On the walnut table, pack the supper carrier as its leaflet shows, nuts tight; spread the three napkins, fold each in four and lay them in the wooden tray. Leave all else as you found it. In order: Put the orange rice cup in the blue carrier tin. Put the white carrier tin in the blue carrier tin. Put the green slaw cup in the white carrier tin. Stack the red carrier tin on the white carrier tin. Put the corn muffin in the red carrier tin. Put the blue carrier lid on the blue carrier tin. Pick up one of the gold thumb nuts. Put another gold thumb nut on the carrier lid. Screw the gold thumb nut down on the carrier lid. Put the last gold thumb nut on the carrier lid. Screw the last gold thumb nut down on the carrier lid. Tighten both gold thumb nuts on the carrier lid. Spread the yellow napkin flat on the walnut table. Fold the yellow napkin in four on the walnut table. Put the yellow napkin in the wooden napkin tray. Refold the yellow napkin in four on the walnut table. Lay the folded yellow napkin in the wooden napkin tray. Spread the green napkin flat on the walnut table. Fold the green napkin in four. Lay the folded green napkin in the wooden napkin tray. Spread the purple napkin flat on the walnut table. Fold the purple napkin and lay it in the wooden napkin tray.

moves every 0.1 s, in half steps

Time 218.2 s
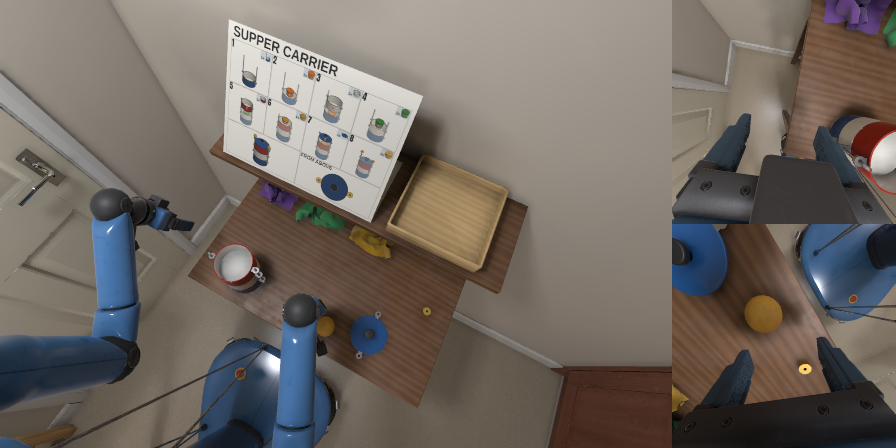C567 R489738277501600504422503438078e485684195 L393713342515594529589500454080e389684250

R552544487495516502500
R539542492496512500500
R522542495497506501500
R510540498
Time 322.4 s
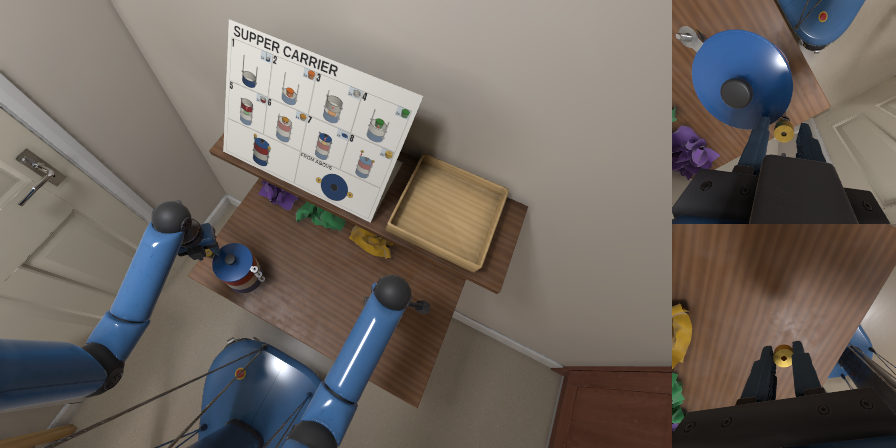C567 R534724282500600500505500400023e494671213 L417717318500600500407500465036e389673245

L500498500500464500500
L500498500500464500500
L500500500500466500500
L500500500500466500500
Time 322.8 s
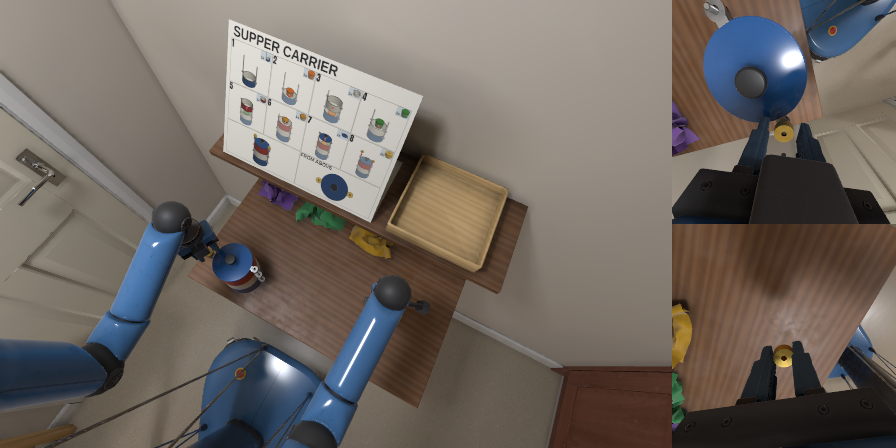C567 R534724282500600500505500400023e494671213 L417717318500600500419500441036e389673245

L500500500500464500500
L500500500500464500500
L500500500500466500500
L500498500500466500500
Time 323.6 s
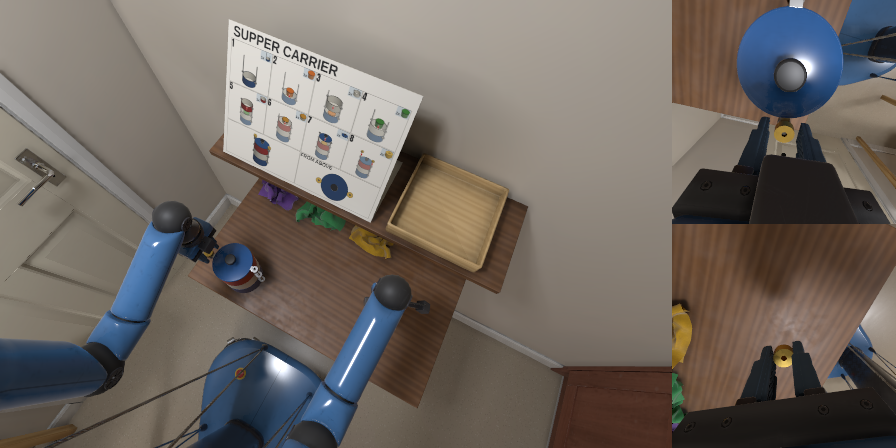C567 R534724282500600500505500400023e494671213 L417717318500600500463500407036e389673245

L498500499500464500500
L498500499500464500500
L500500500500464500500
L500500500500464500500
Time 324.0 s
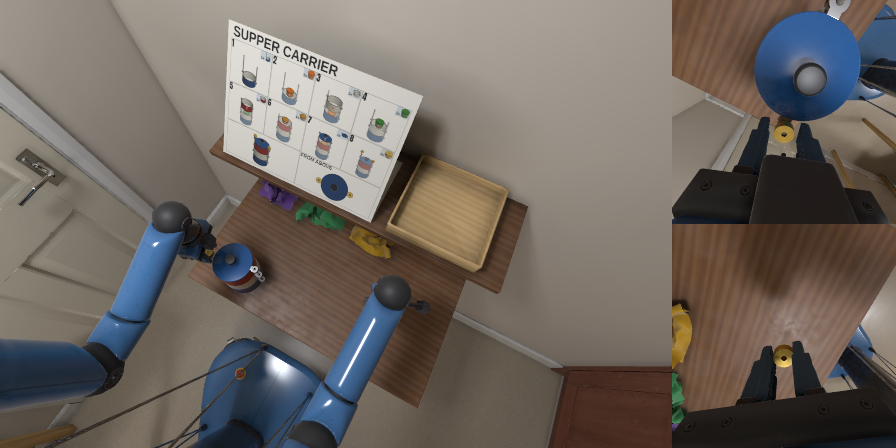C567 R534724282500600500505500400023e494671213 L417717318500600500490500401036e389673245

L500498500500464500500
L500498500500466500500
L500500500500466500500
L500500500500464500500
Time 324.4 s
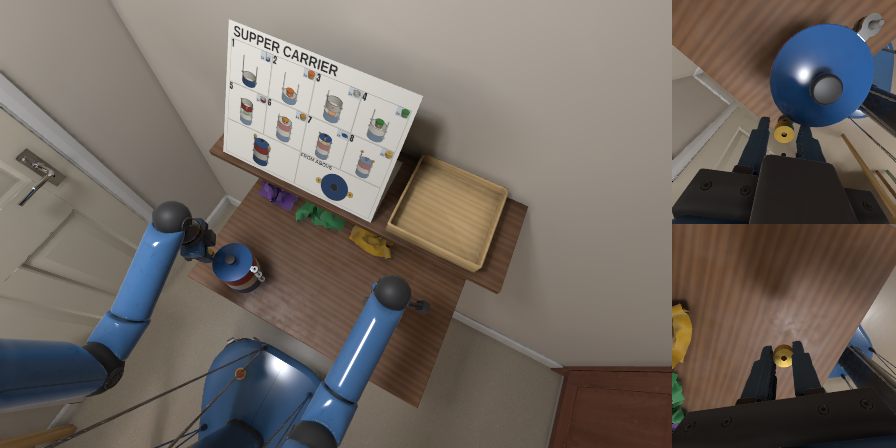C567 R534724282500600500505500400023e494671213 L417717318500600500517500401036e389673245

L500500500500464500500
L500500500500466500500
L501500498500466500500
L501498498500464500500
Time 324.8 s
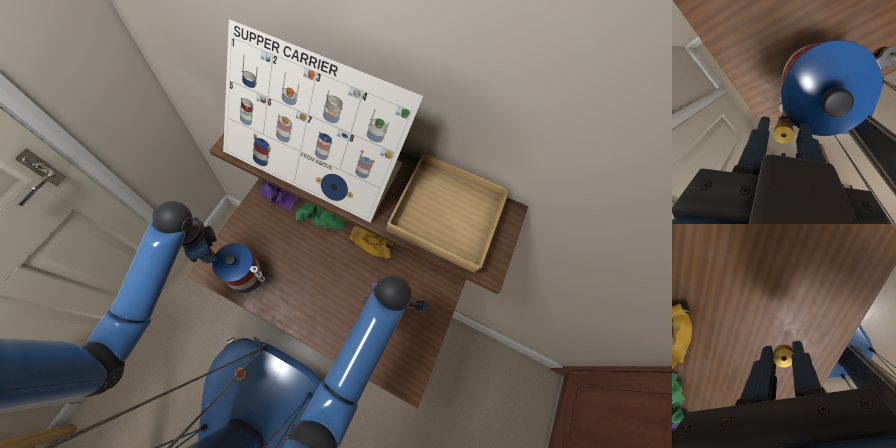C567 R534724282500600500505500400023e494671213 L417717318500600500543500410036e389673245

L500498500500464500500
L500500500500466500500
L500500500500466500500
L500500500500466500500
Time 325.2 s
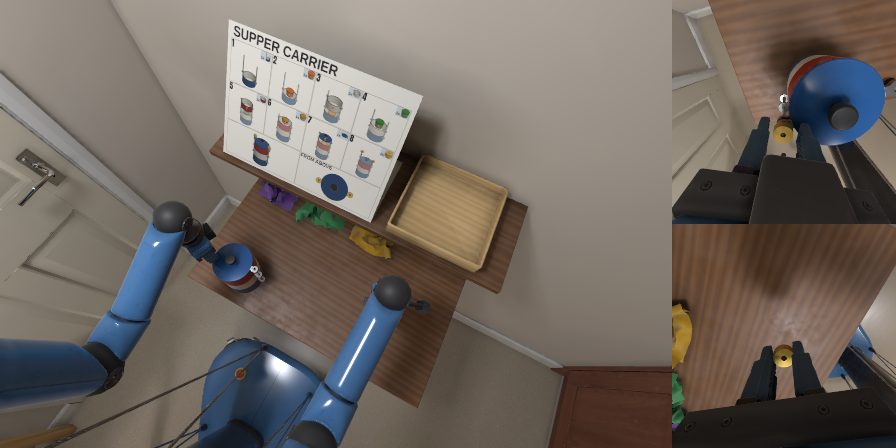C567 R534724282500600500505500400023e494671213 L417717318500600500563500422036e389673245

L500500500500472500500
L498500499500482500500
L498500499500492500500
hold
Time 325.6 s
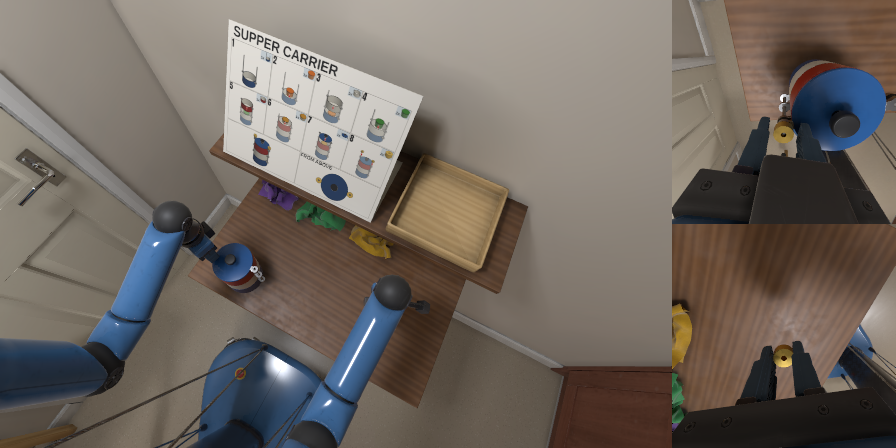C567 R534724282500600500505500400023e494671213 L417717318499600500574500433036e389673245

hold
L500498500500500500494
L501498498
L501500498500500500493
L498500499
L498500499500500500493
hold
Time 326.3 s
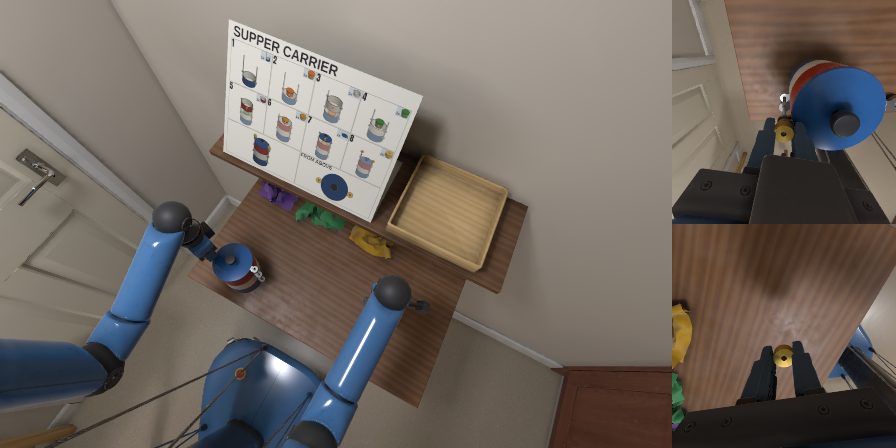C567 R534724282500600500505500400023e494671213 L417717318499600500574500433023e389673245

L500500500500500500493
hold
L500500500500500500493
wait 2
R495498502500496500500
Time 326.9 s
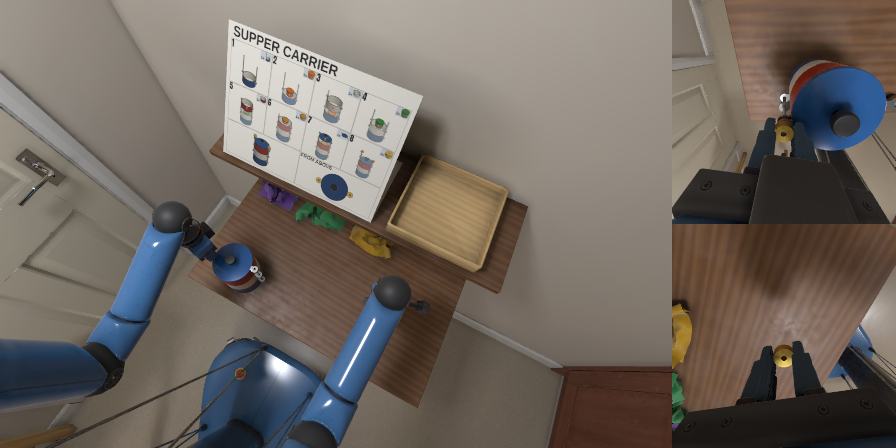C567 R534724282500600500505500400023e494671213 L417717318499600500574500433022e389673245

R487494505500492500500
R475490510501488498500
R465486514503482499500
R455484516503476499500
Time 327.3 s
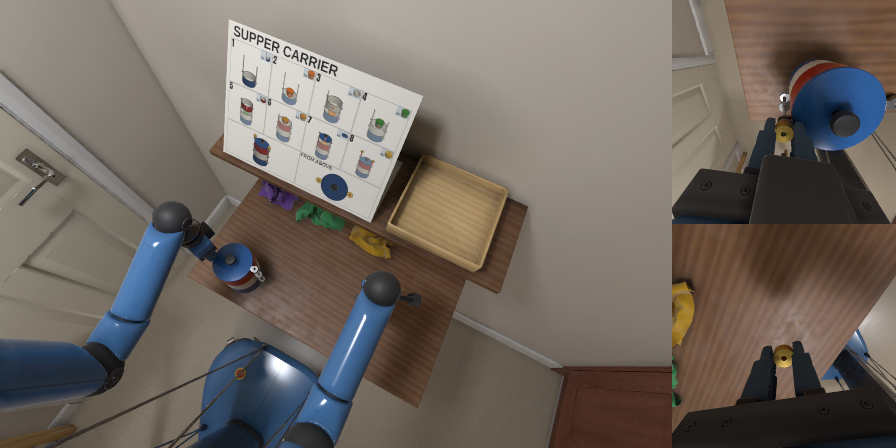C567 R527722284501600501517501401023e493671212 L417717318499600500574500433022e389673245

R450482517501474498500
R447480519502472496500
R446480521504472497500
R446480521503470499500
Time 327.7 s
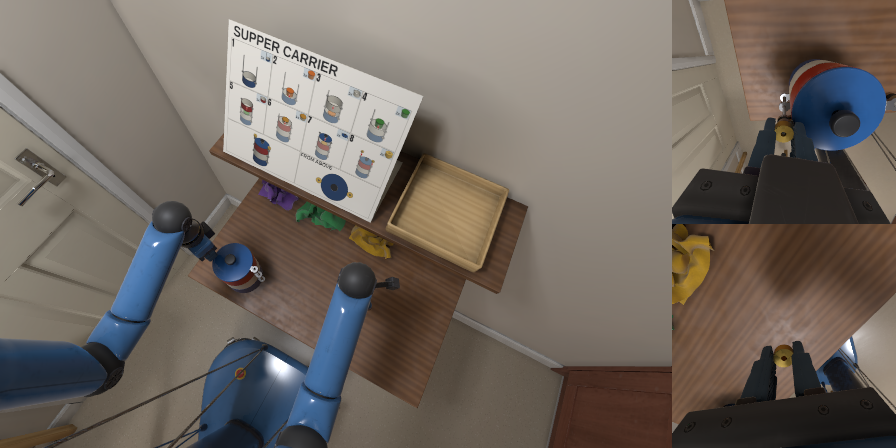C567 R515718289503600503538501407023e490671212 L417717318499600500574500433022e389673245

R446480521503470499500
R445480523503472499500
R445480523503472499500
R443480522503470499500
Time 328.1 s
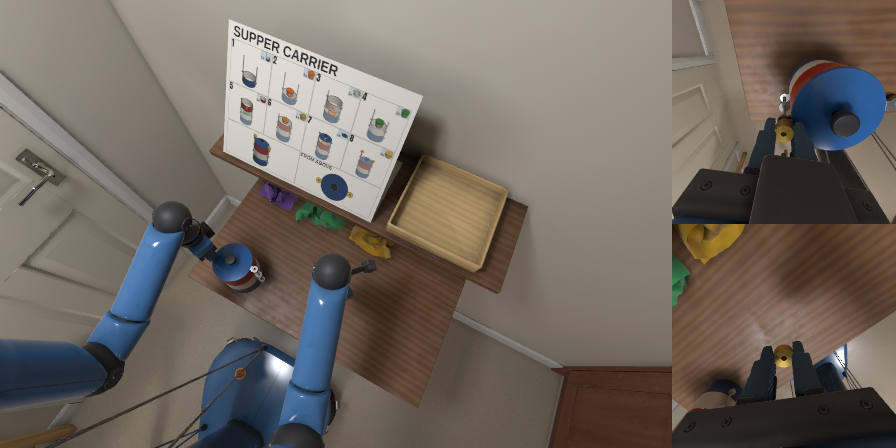C567 R503713293504600505557502418023e488671213 L417717318499600500574500433022e389673245

R444482520503470499500
R442484519501472498500
R439486518498472499500
R435488516497472501500
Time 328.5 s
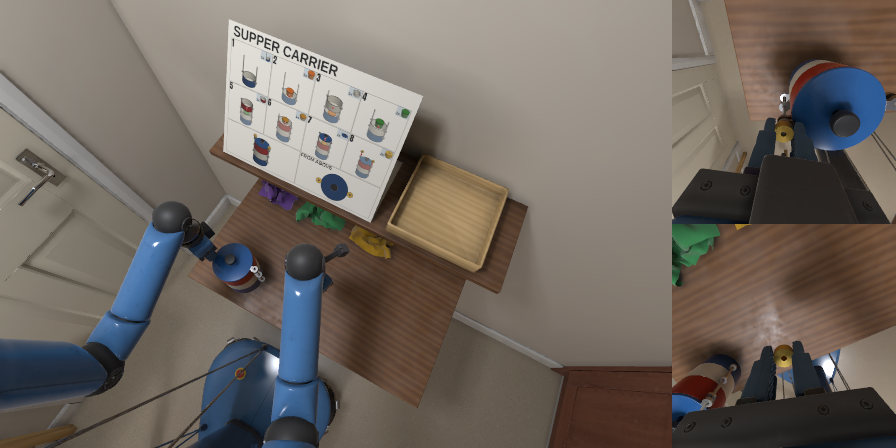C567 R492710297504600506572501431023e486671216 L417717318499600500574500433022e389673245

R435488516497472501500
R433490515497470501500
R431490516497470501500
R431490516497470501500
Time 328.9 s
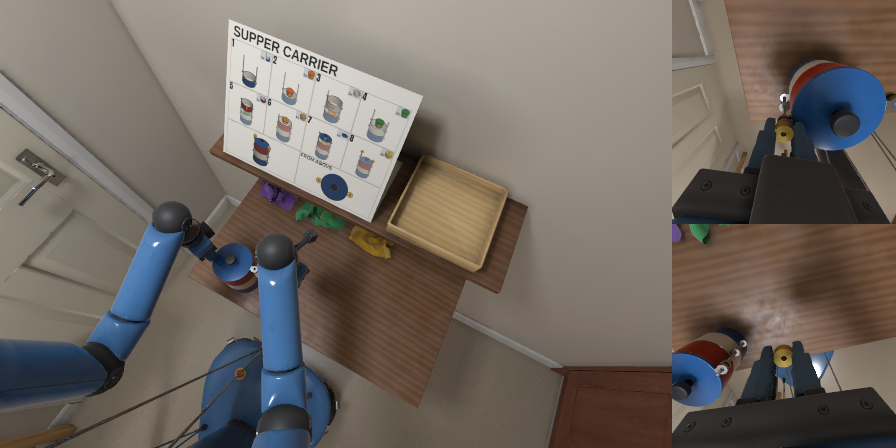C567 R475708301502600505587500451023e483670221 L417717318499600500574500433022e389673245

R431490514497472501500
R434490513497474501500
R439494513496476500500
R445496514497480501500
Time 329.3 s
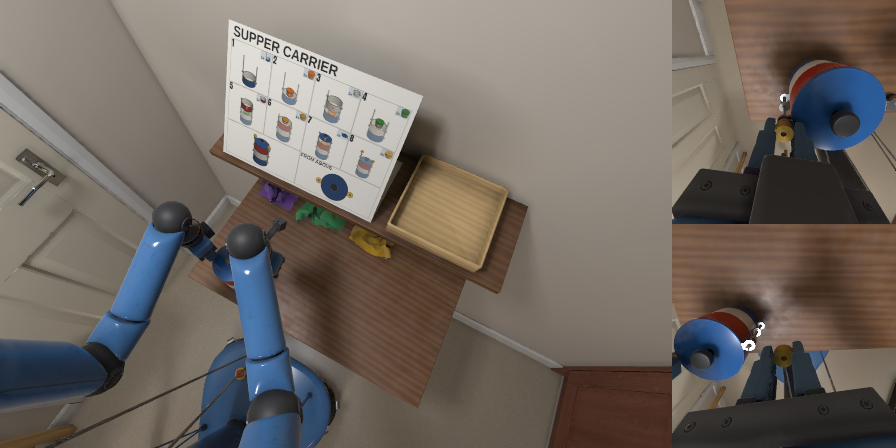C567 R462706304502600503595499467023e478667227 L417717318499600500574500433022e389673245

R451498515496486503500
R458502514496490503500
R464504512497492501500
R470504508499492502500
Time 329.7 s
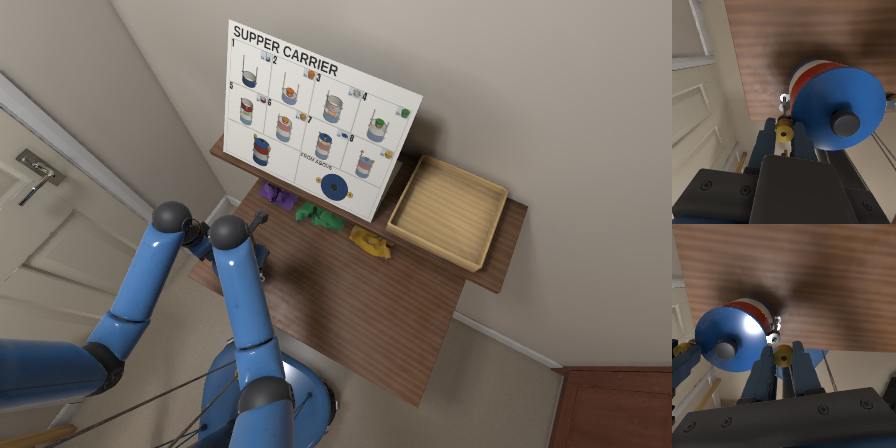C567 R452707307501600500597499477023e474665232 L417717318499600500574500433022e389673245

R480504506499494502500
R488504503
R492504503
R497502501
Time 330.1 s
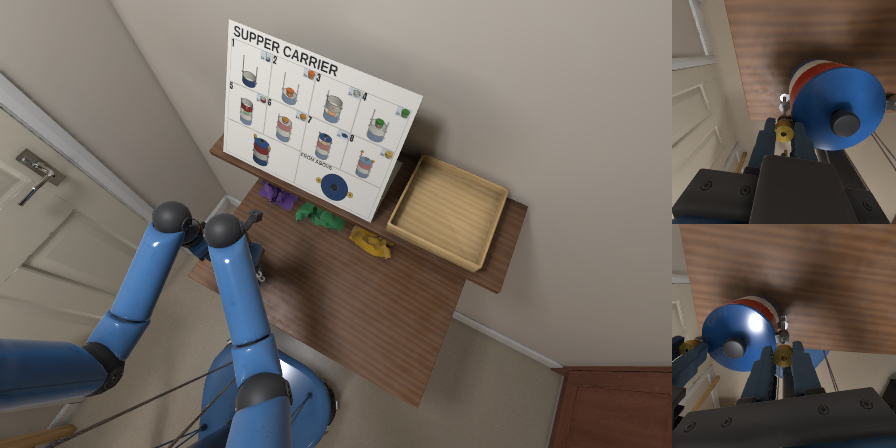C567 R449708308500600500598500479023e473664233 L417717318499600500574500433022e389673245

hold
hold
R500502500
R500506500
R499512502
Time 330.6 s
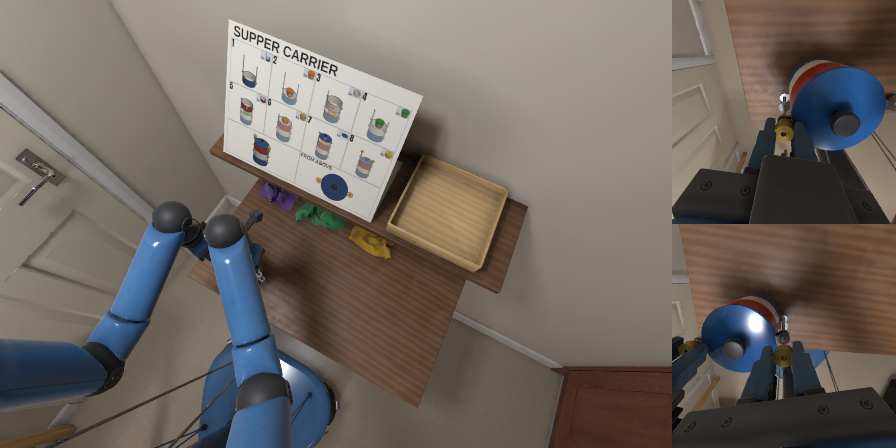C567 R449709308500600500598500479023e473664233 L417717318499600500574500433022e389673245

R499516502
R499512502
R500508500
hold
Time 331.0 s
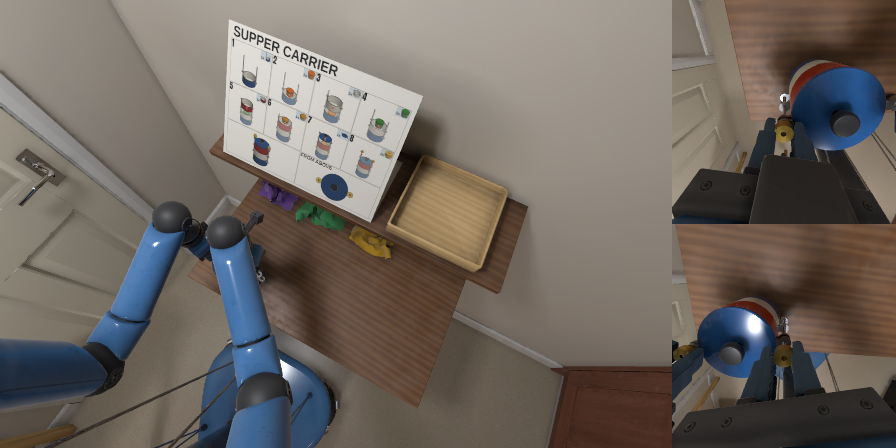C567 R449712308500600500598500479023e473665233 L417717318499600500574500433022e389673245

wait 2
R500500500
R500502500
R500504500
R500504500
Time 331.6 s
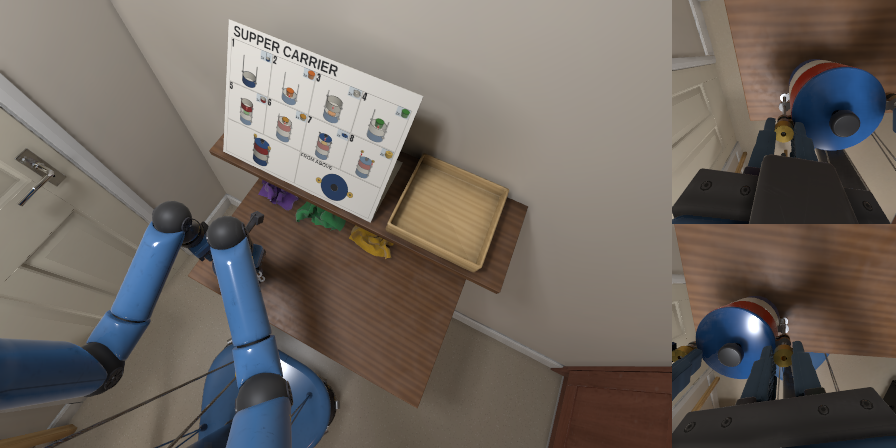C567 R449712308500600500598500479023e473665233 L417717318499600500574500433022e389673245

R500504500
R500504500
R500504500
hold
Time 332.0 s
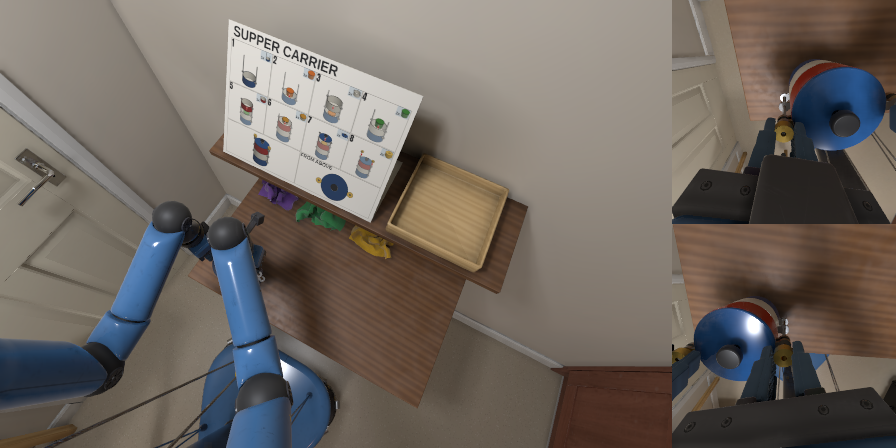C567 R449713308500600500598500479023e473665233 L417717318499600500574500433022e389673245

R500502500
R500504500
R500504500
R500504500
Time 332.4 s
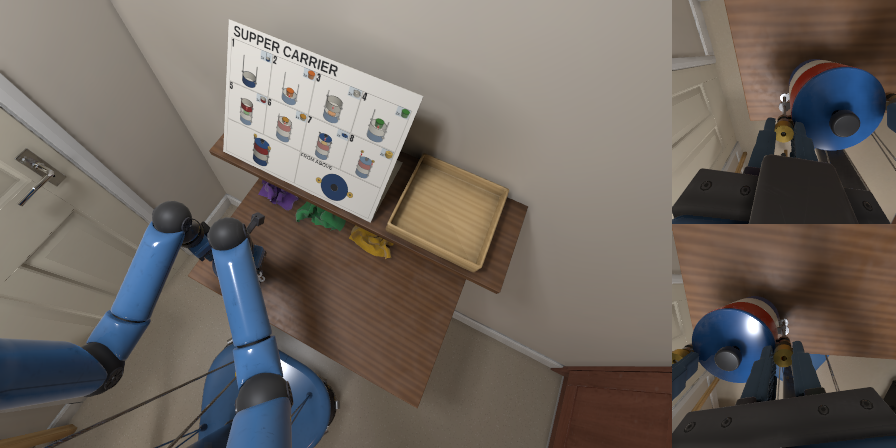C567 R449714308500600500598500479023e473665233 L417717318499600500574500433022e389673245

hold
R501502498
R500504500
R500504500
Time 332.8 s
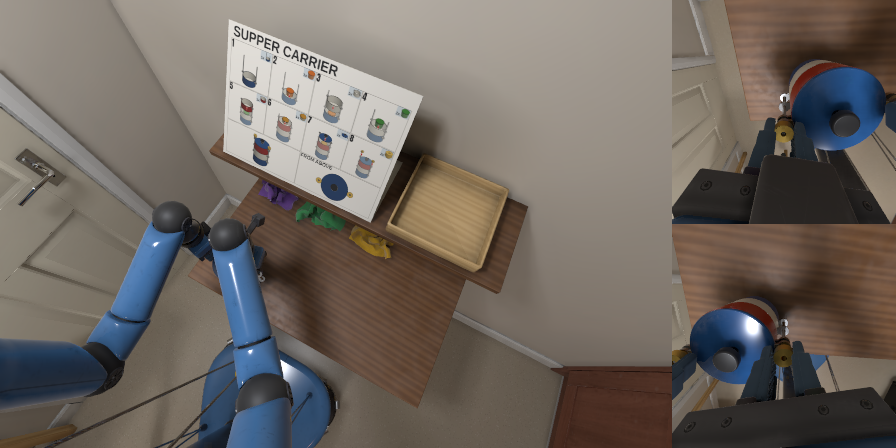C567 R449715308500600500598500479023e473665232 L417717318499600500574500433022e389673245

R500504500
R500504500
R500504500
R500504500
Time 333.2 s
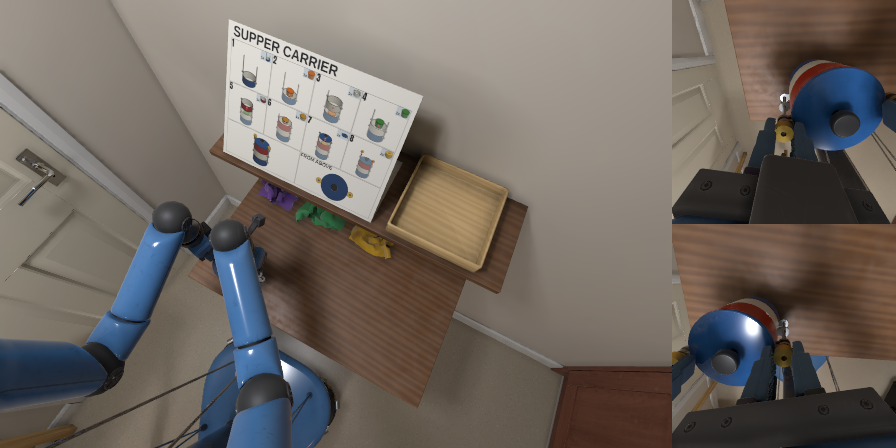C567 R449716308500600500598500479023e474665232 L417717318500600500574500433022e389673245

hold
R500500500
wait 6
R500500500500506500500
R500500500500538500500
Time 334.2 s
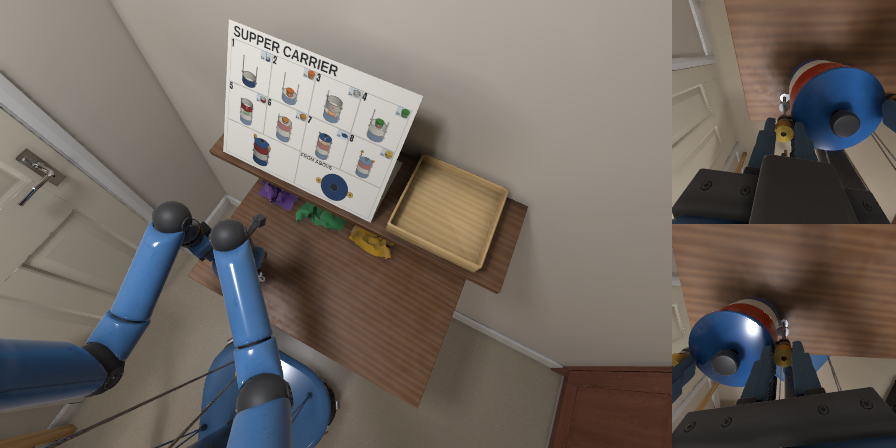C567 R449716308500600500596500473023e474665232 L417717318500600500574500433022e389673245

R500500500500570500500
R500500500500586500500
R500500500500588500500
R500500500498588499500
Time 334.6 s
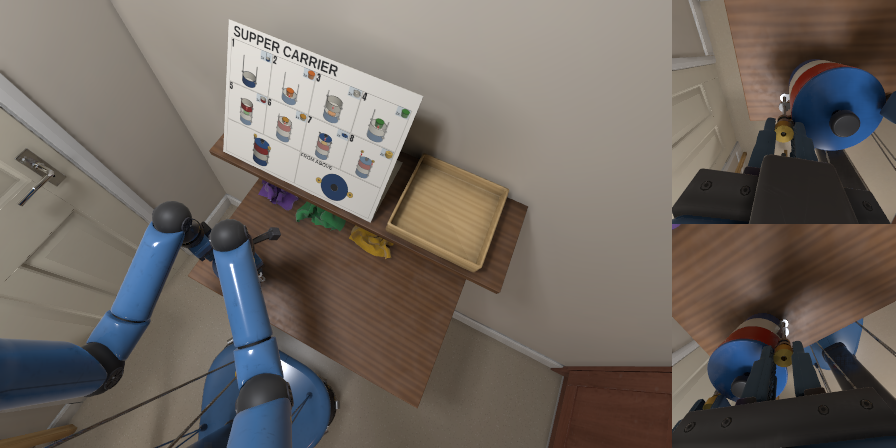C567 R449716308500600500567500426023e474665232 L417717318500600500574500433022e389673245

R500500500498590499500
R500500500500590500500
R500500500501588498500
R500500500501588498500
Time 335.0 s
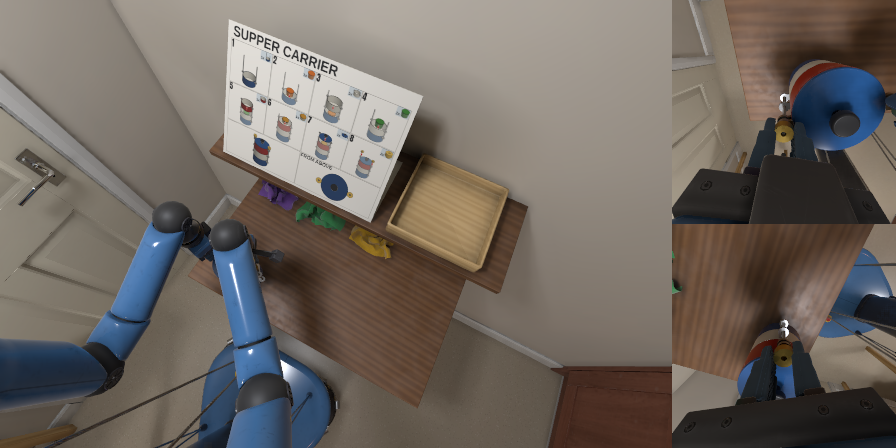C567 R449716308500600500506500400023e473665232 L417717318500600500574500433022e389673245

R500500500500590500500
R500500500500590500500
R500500500500588500500
R500500500500588500500
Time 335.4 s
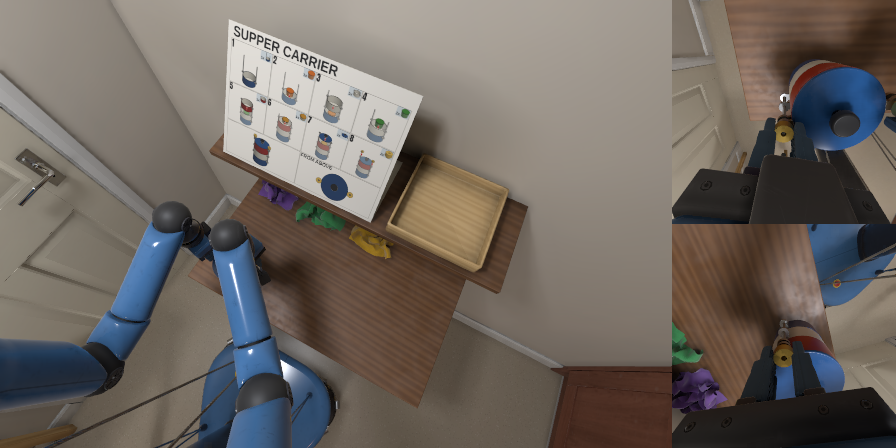C567 R449716308500600500435500424023e473665232 L417717318500600500574500433022e389673245

R500500500500590500500
R500500500500590500500
R500500500500588500500
R500500500500588500500
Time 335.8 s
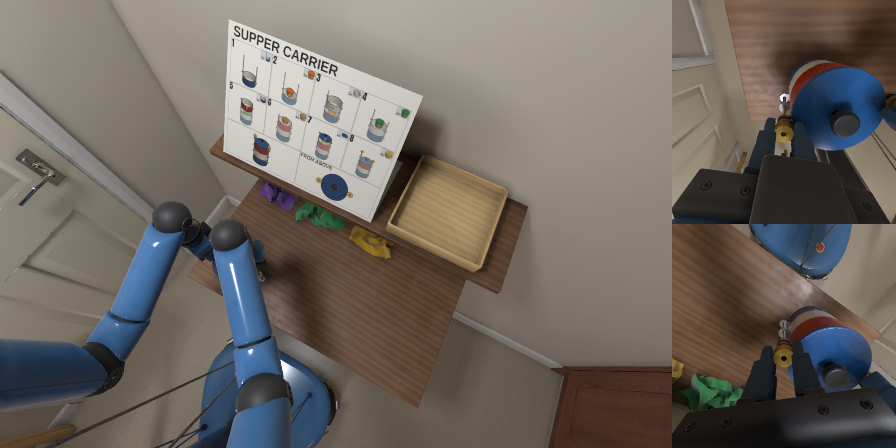C567 R449716308500600500402500482023e473665232 L417717318500600500574500433022e389673245

R500500500500590500500
R500500500500590500500
R500500500500582500500
R500500500500550500500
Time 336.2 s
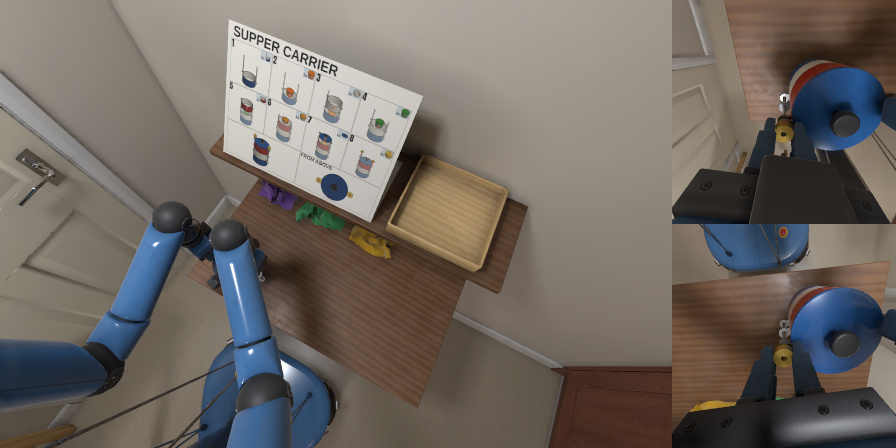C567 R449716308500600500409500542023e474665232 L417717318500600500574500433022e389673245

R500500500500518500500
hold
hold
R500500500500500500511
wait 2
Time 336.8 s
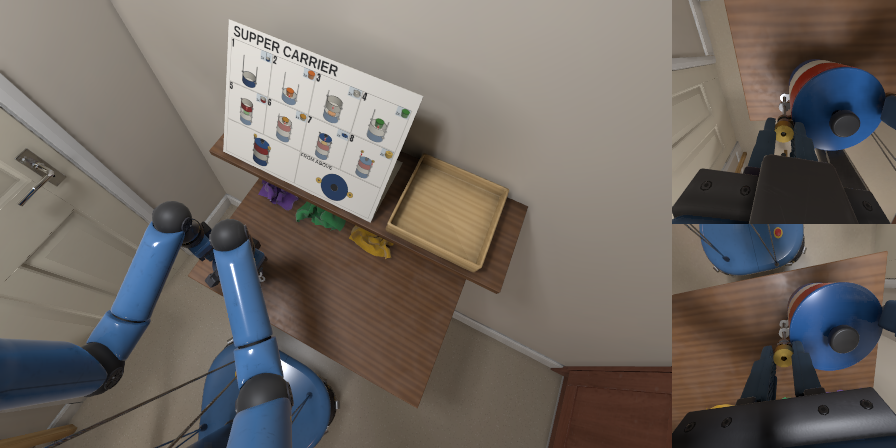C567 R449716308500600500411500546023e474665232 L417717318500600500574500433022e389673245

hold
hold
hold
R498500499500492500500
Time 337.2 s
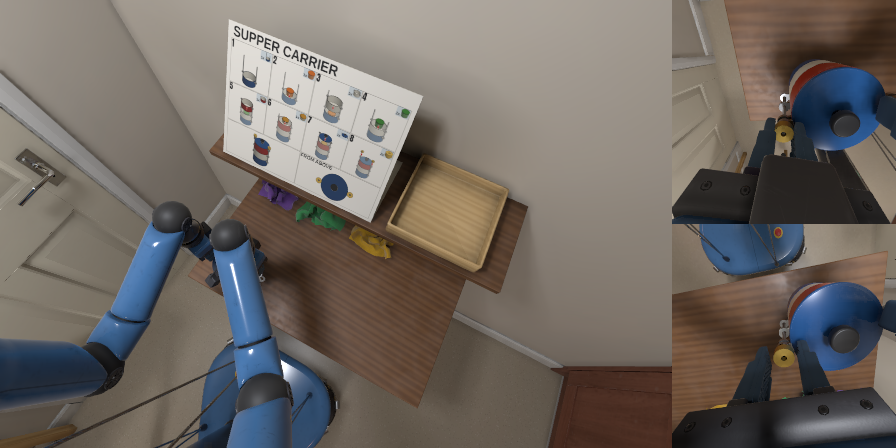C567 R449716308500600500411500545034e474665232 L417717318500600500574500433022e389673245

R498500499500458500500
R500500500500420500500
R500498500500404500500
R500498500500402500500
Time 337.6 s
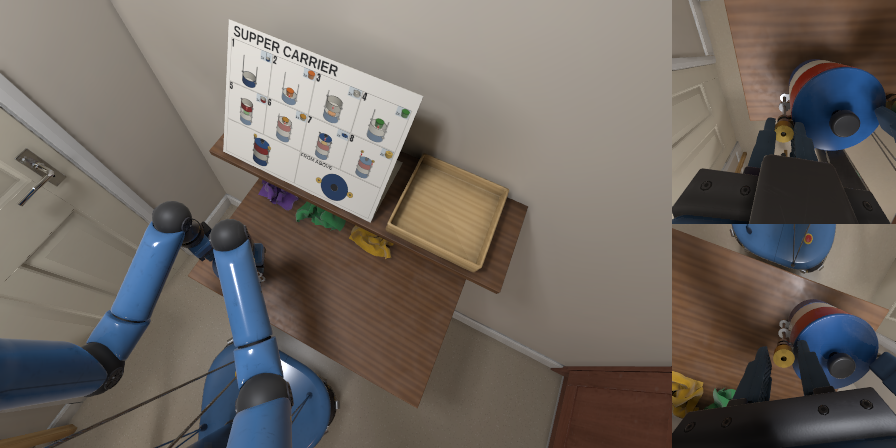C567 R449716308500600500401500488034e473665232 L417717318500600500574500433022e389673245

R500500500500402500500
R500500500500402500500
R500500500500400500500
R500498500500400500500
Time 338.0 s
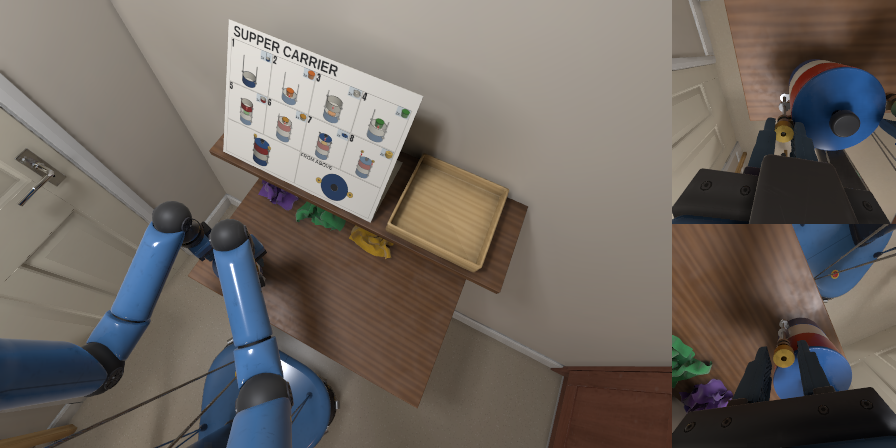C567 R449716308500600500437500423034e473665232 L417717318500600500574500433022e389673245

R500498500500402500500
R500500500500402500500
R500500500500402500500
R500500500500400500500
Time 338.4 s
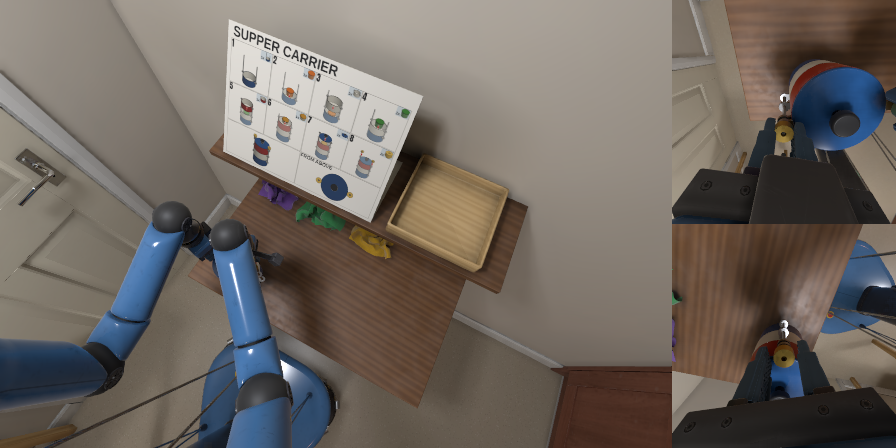C567 R449716308500600500506500400034e473665232 L417717318500600500574500433022e389673245

R500500500500400500500
R498500499500402500500
R498498499500402500500
R500498500500402500500
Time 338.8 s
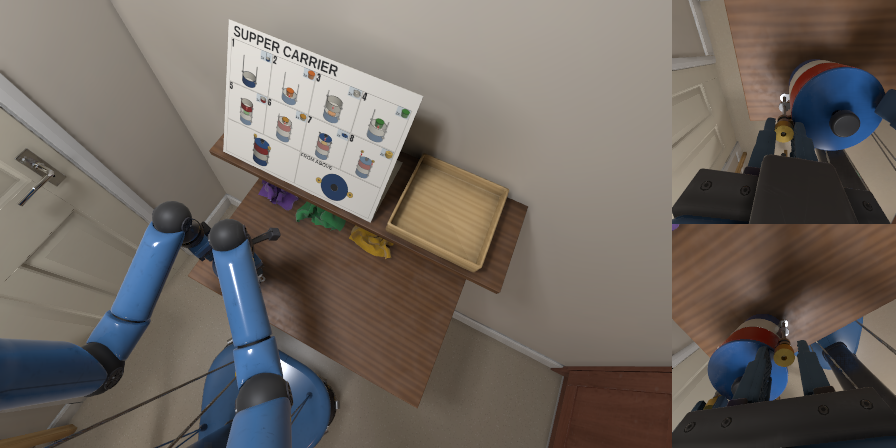C567 R449716308500600500573499432034e473665232 L417717318500600500574500433022e389673245

R500500500499400502500
R500500500499408502500
R500500500500444500500
R500500500500480500500
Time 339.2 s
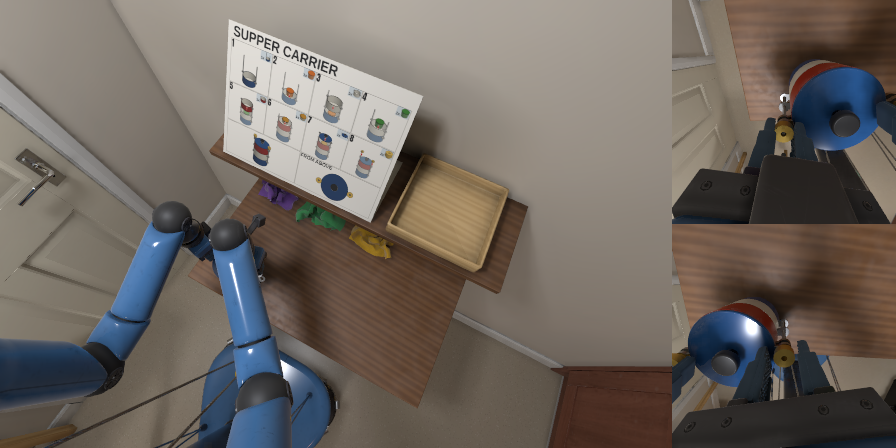C567 R449716308500600499597500478034e473665233 L417717318500600500574500433022e389673245

hold
R500498500500500500493
hold
hold
R500500500
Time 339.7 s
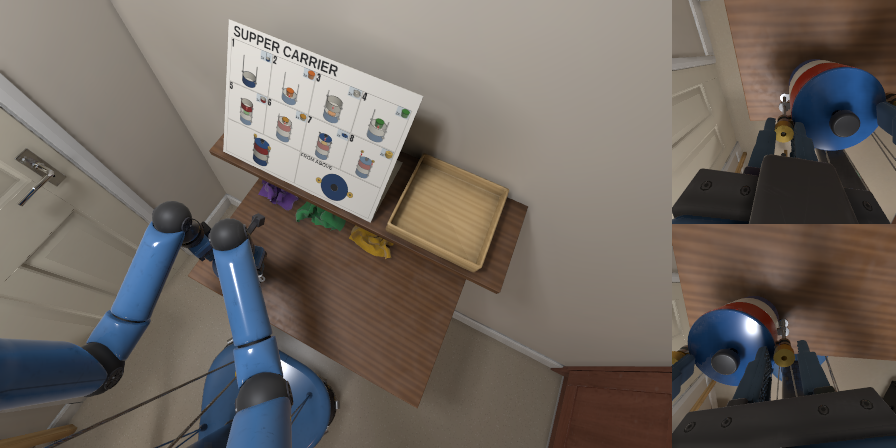C567 R449716308500600499598500479028e473665233 L417717318500600500574500433022e389673245

hold
R500500500500502500493
hold
R500500500500500500493
hold
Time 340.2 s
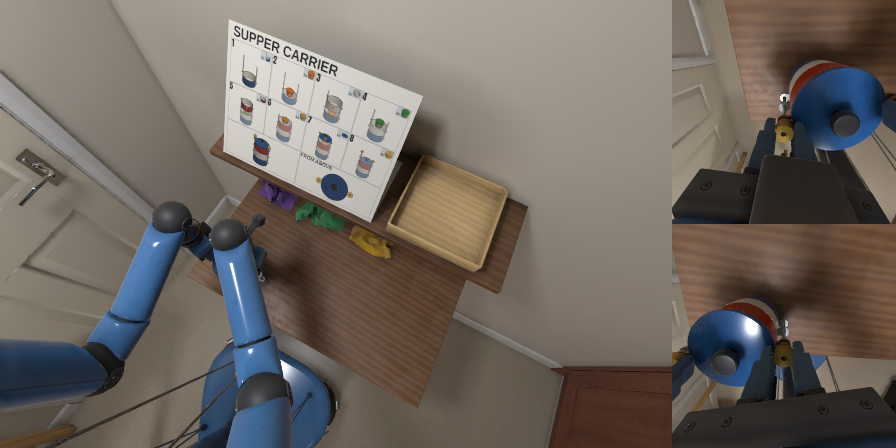C567 R449716308500600499598500479023e473665233 L417717318500600500574500433022e389673245

hold
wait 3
R500500500500506500500
R500500500500538500500
R500500500500570500500
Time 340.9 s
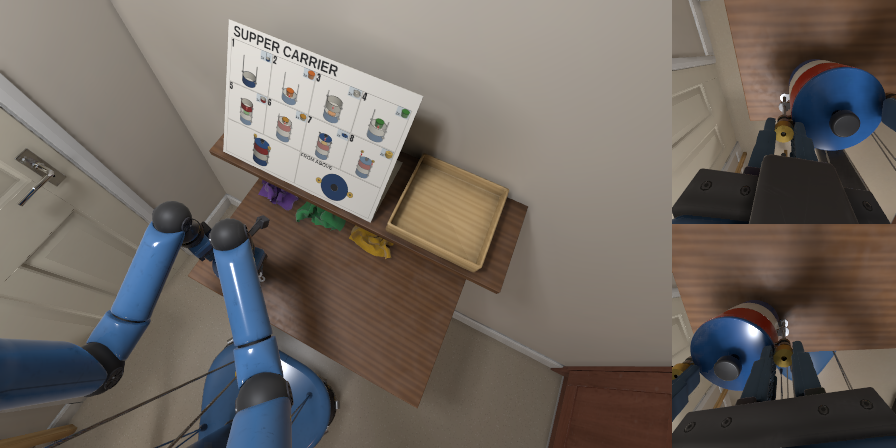C567 R449716308500600499592500460023e473665233 L417717318500600500574500433022e389673245

R500500500501586498500
R500500500501588498500
R500500500500590500500
R500500500500590500500
